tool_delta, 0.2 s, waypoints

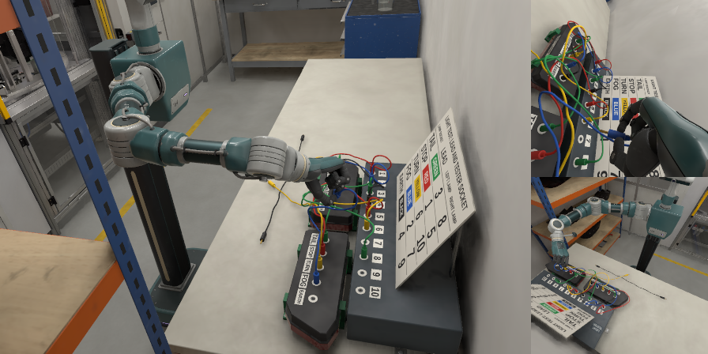R 110 565 738, 49 85 -17, 59 -18 79, 0, tips 17 36 106, 20 58 108, 6 45 62, -10 44 56, -22 42 50. Base. Camera 788, -5 55 83, 100 10 0

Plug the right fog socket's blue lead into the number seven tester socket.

R454533525497484490501t502518489i503483489m500500501r500500500l500500500 B500500500
